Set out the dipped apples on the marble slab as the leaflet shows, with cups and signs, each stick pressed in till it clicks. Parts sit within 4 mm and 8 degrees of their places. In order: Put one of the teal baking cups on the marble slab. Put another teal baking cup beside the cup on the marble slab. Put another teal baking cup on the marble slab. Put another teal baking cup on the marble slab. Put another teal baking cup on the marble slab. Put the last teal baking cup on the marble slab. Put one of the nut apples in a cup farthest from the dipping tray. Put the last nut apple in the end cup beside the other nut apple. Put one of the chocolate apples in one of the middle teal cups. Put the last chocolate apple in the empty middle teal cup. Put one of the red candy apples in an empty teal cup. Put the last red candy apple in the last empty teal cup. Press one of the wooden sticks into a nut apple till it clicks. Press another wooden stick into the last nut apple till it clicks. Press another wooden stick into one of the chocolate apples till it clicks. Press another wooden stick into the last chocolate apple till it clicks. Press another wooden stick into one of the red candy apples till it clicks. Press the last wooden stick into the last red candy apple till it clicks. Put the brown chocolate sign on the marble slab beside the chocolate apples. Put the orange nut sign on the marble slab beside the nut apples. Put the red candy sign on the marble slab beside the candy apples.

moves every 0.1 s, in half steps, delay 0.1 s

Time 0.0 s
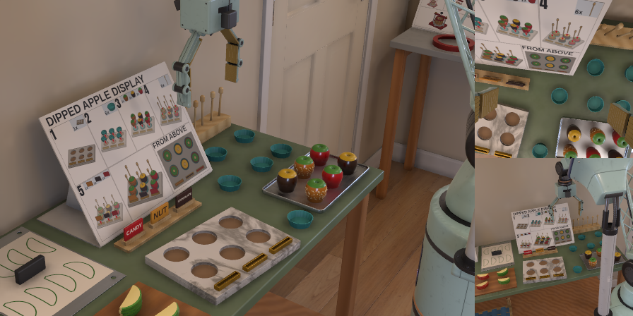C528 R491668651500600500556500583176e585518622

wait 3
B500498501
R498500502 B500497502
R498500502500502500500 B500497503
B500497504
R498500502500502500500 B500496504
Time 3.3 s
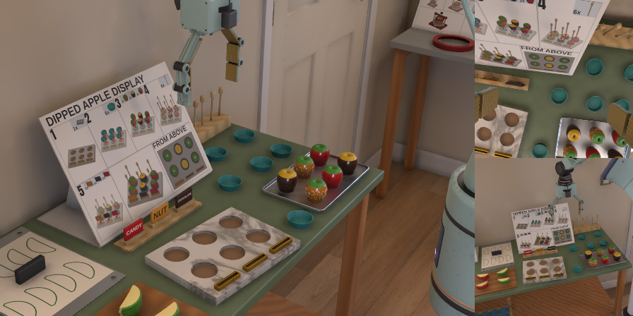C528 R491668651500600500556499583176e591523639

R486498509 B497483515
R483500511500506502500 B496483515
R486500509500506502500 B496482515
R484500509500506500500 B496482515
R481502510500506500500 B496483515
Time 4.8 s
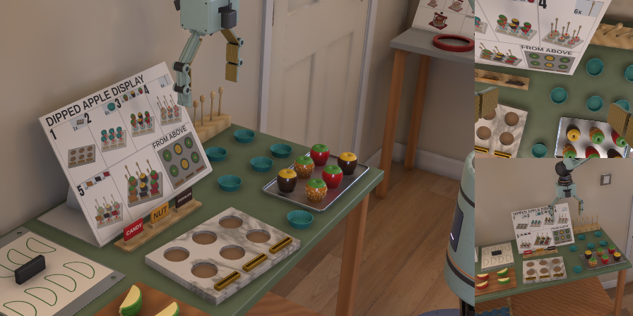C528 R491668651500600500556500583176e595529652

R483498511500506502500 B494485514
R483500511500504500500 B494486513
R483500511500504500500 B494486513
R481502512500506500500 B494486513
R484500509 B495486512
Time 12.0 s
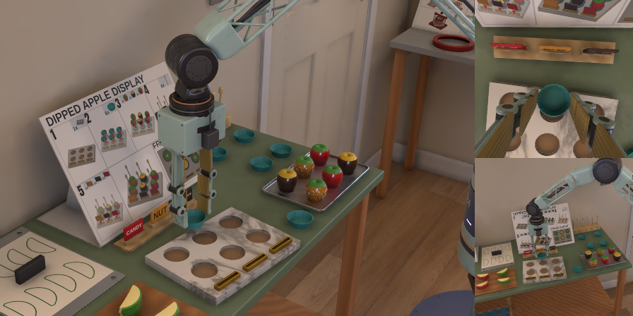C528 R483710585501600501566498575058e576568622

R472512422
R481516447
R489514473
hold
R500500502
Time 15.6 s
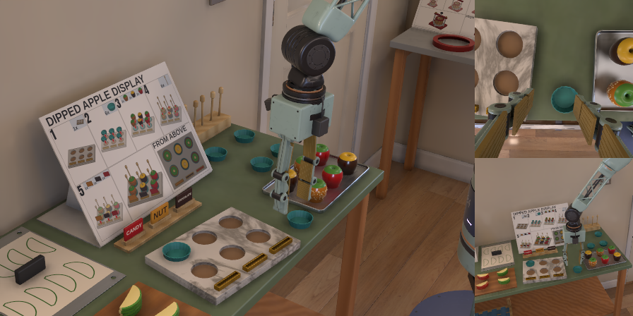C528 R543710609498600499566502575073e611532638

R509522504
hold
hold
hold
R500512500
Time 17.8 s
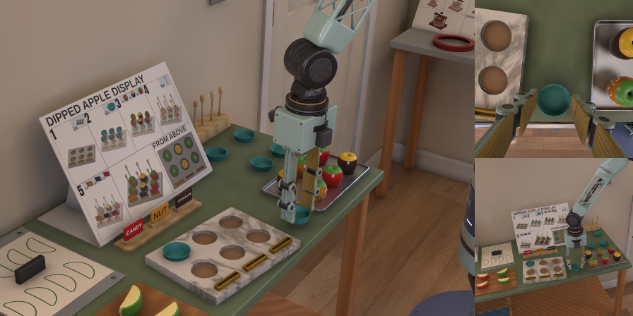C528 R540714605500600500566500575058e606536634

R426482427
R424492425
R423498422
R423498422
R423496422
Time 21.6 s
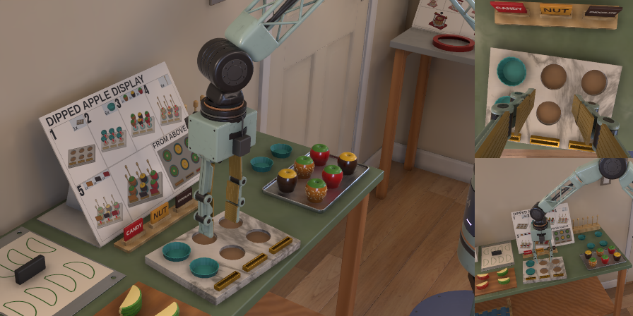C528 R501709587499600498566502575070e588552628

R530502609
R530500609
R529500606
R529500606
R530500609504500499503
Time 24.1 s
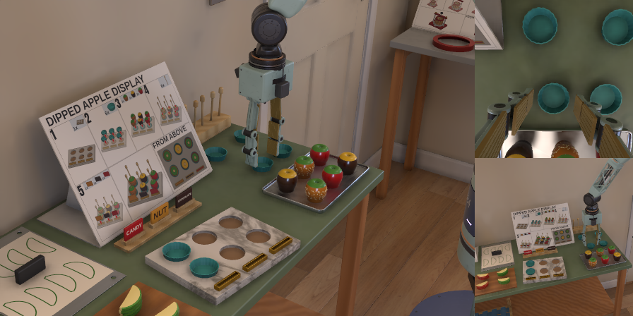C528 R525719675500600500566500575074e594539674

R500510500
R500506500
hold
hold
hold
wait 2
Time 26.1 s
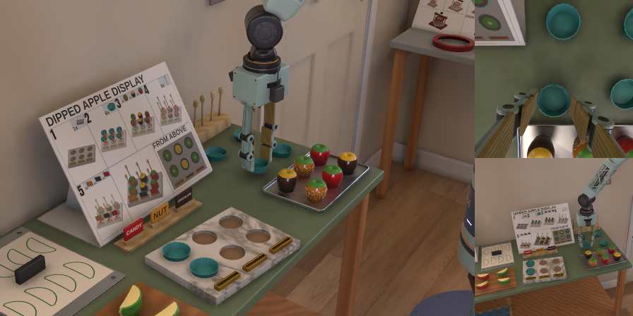C528 R519715660500600501566499575057e594540665

R459486395
R459488395
R459490393
R459492393
R457490393
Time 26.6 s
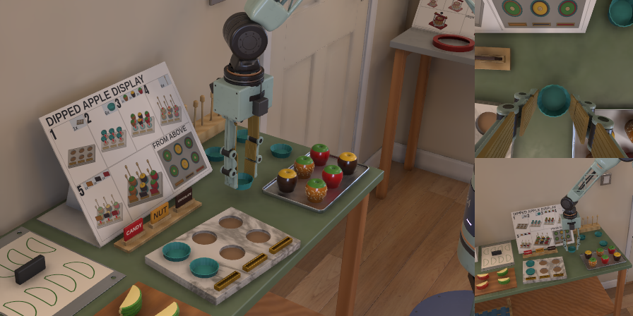C528 R509712632501600502566498575057e590545649

R457492395
R457494393
R459494393
R459496393
R460500398
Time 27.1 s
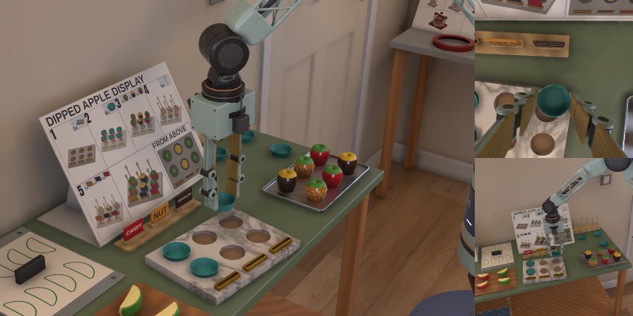C528 R498710604501600501566498575057e585553634

R462506402
R469512424
R478516448497500503500
R489514475
hold
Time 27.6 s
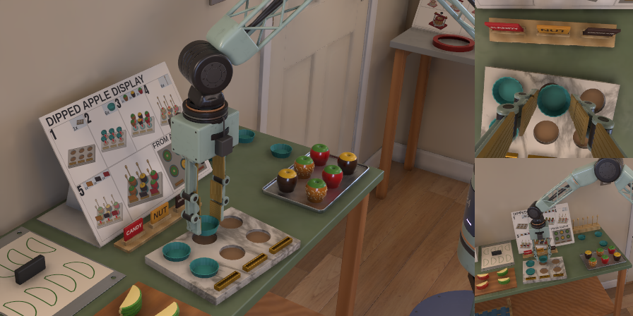C528 R491713586501600502566498575057e580562624

hold
hold
R500508502498500502500
R500516500
R500522500
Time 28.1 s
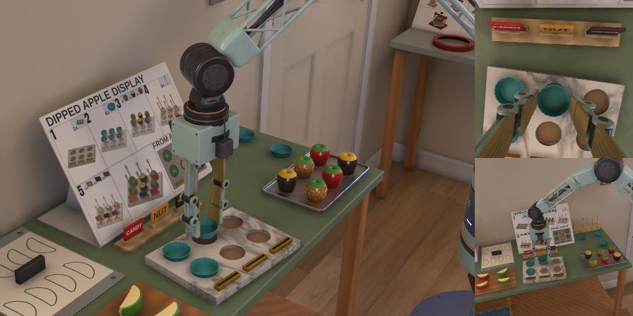C528 R491714586500600500566500575057e580562624

R500522500
R500516500
R500512500500500500511
hold
hold
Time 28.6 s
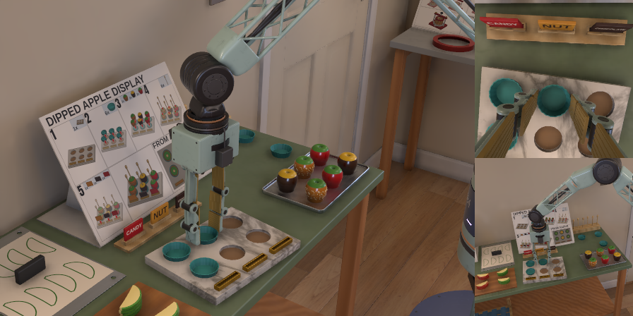C528 R491718586500600500566500575059e579564624

hold
hold
hold
R503476507
R508454518
R522452550
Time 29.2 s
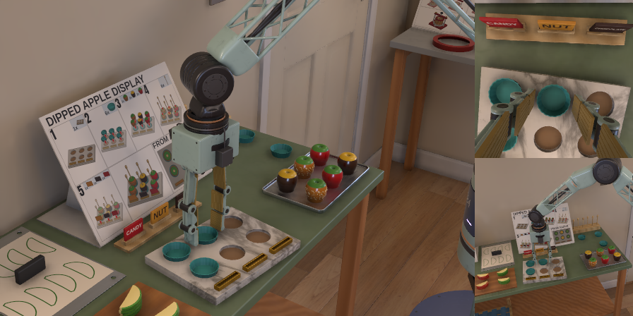C528 R491715587500600500566500575068e581561625

R534474579
R543488597
R544492599
R544496599
R544498599503500497503
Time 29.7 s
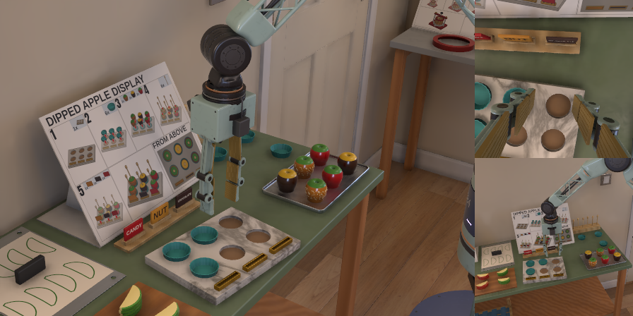C528 R501709609499600499566502575068e589548640

R544500601
R542500601
R542502599
R543500597
R544502599
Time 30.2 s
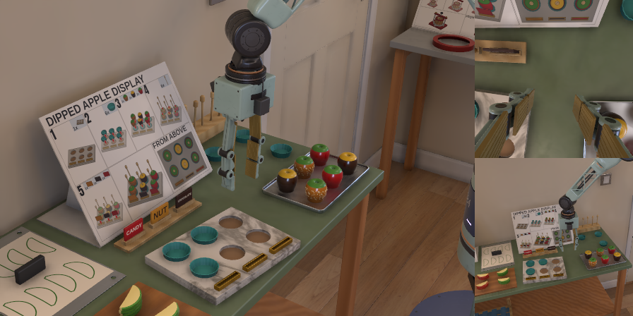C528 R513709635499600499566502575071e595540654

R544500601
R542500599502500498503
R542502599502500498503
R544502599503500497503
R544502599
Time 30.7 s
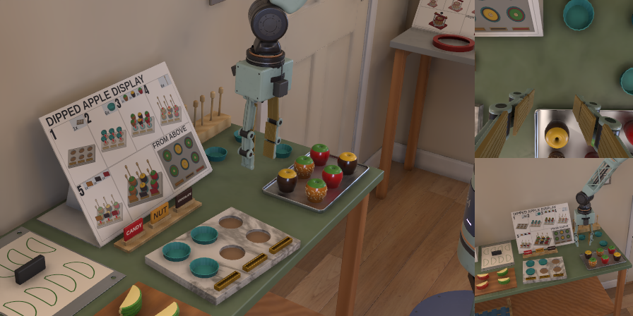C528 R525710662499600498566502575074e601534669

R542502599
R542502599504500499500
R541504597
R539504588
R527512565
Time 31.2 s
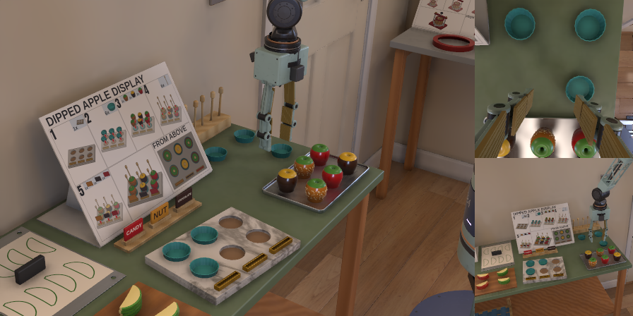C528 R536710688499600498566502575074e607531683

R516518540
R504516517
hold
hold
hold
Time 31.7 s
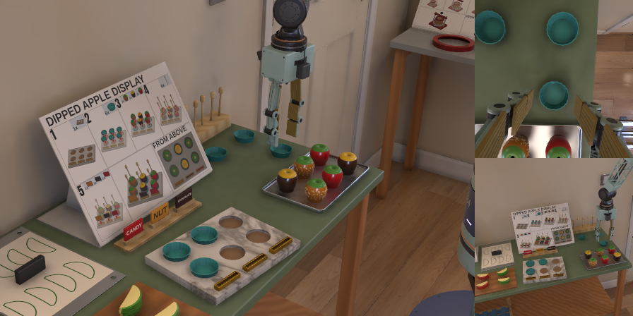C528 R539713695500600499566501575074e606532686

R500510500
R500522500
R500530500
R500528500
R500522500
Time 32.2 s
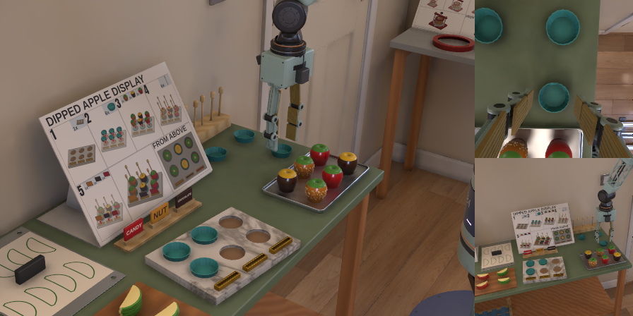C528 R539718695500600500566500575074e602534686

R500514500500500500481
R500508500
R500506500
R500504500
hold
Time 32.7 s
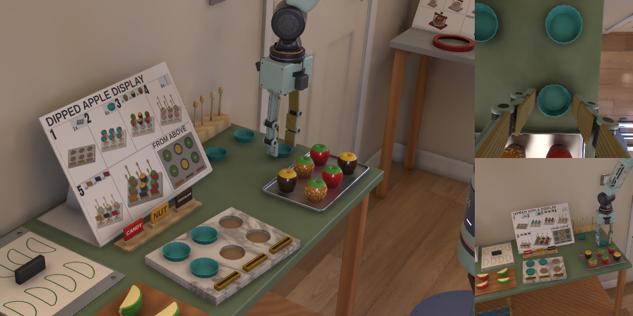C528 R539721695500600500566500575057e600536686

hold
hold
R500502500500500500497
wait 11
R499474494
R495448485
R490430459
R481436437
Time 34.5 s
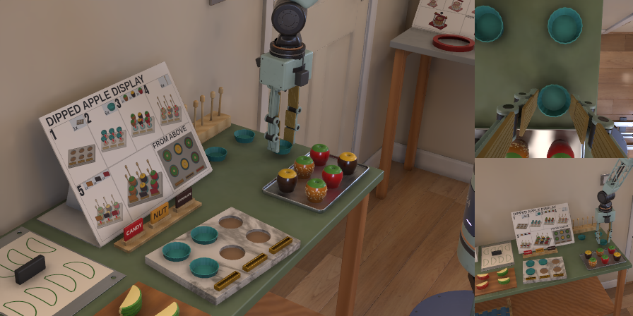C528 R538714693500600500566500575057e606531683

R477450415
R475468405
R471484398
R473492396498500500500
R471500396
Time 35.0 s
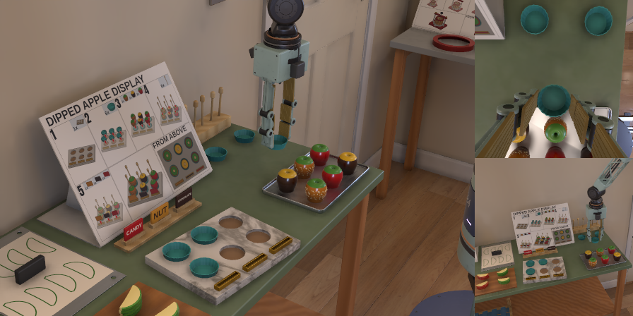C528 R532704669500600501566499575057e608530669

R473504396
R471506396
R471508396
R471510396
R471510396
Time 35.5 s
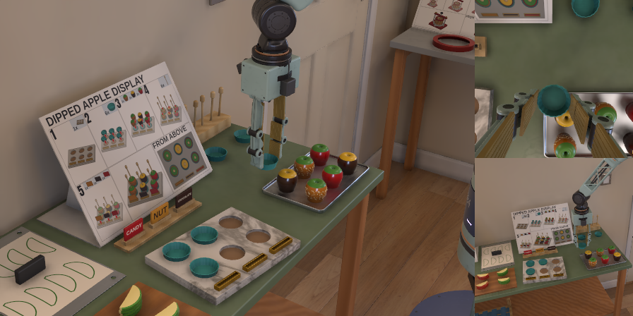C528 R525705642501600502566498575057e603534654

R473508394
R473508396
R471508396
R471508396
R471510396
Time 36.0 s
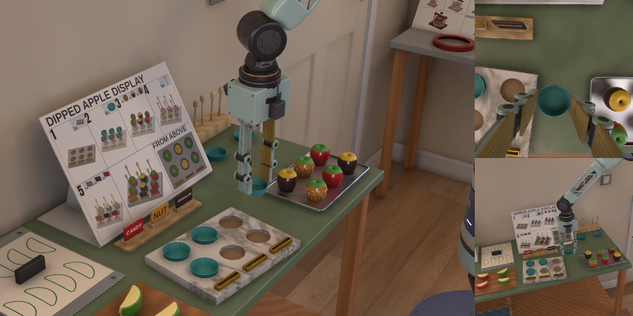C528 R517706614501600502566498575057e597541639

R471510396
R471512396
R471512396
R472514400
R475516407
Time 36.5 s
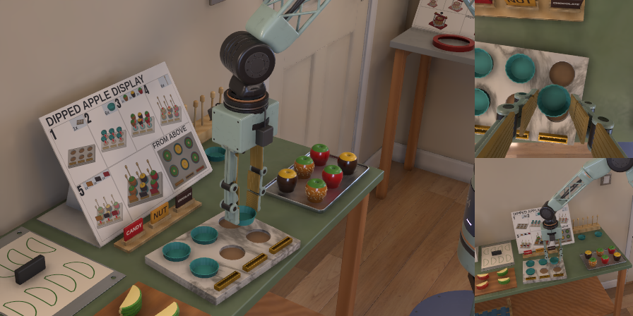C528 R510709587501600502566498575057e592551624

R481518426
R486518450
R493512476
hold
hold
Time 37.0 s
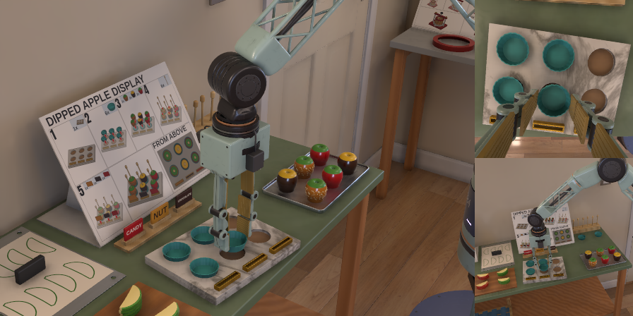C528 R506713573501600501566499575057e589557617

hold
R500510500
R500518500
R500522500
R500520500
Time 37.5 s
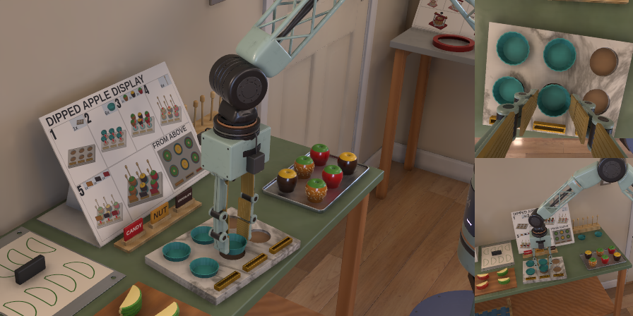C528 R506715573500600500566500575057e588558617

R500516500
R500512500500500500511
hold
R500502500
hold
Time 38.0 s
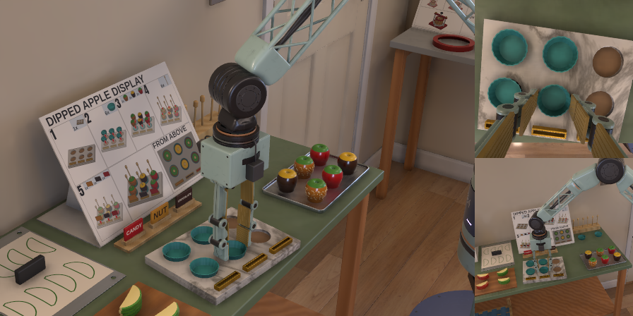C528 R506718573500600500566500575067e587559616

hold
hold
R500476508
R502454521
R502452556
R504474587
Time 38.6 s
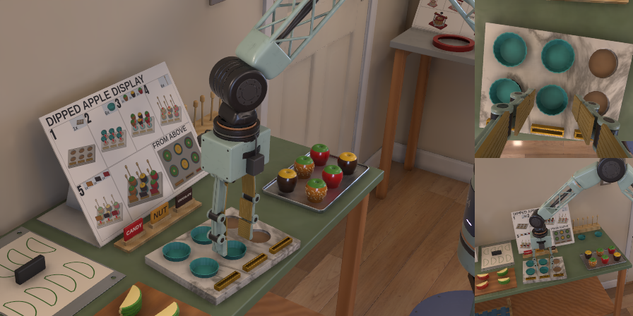C528 R506712576500600500566500575068e590554620

R506488608
R507492610
R505496610
R505498610
R506500608
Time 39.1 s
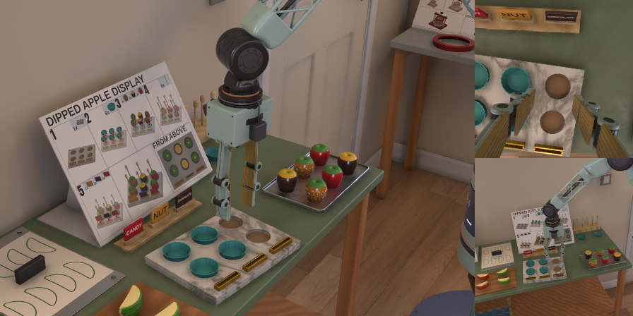C528 R508709604500600499566501575068e592546637

R507500610502500498503
R505502610
R505502610
R506500608
R506500608
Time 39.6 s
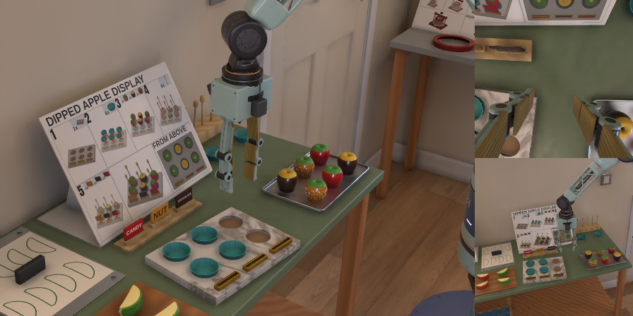C528 R510709633500600498566501575071e592542653

R507502610
R507502610
R508500608504502501503
R506500608504502501503
R504502607504500499503
